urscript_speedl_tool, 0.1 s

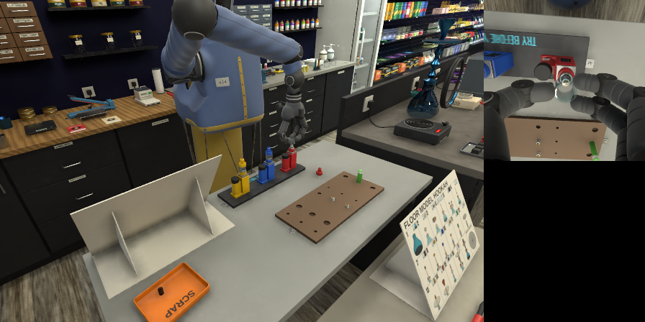R 192 490 1062, 0 100 0, 77 0 63, 18, tips 0 -22 158, 15 19 160, -15 19 160. Base. Camera 640, -3 48 88, 100 5 0

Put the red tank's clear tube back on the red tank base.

speedl(in_tool([-0.001, 0.005, 0.040, 0.00, 0.00, 0.00]), a=5)
rq_move(227)
set_thumb([0.000, 0.000, 0.000])
set_index([0.000, 0.000, 0.000])
set_middle([0.000, 0.000, 0.000])
set_base([0.000, 0.000, 0.00])
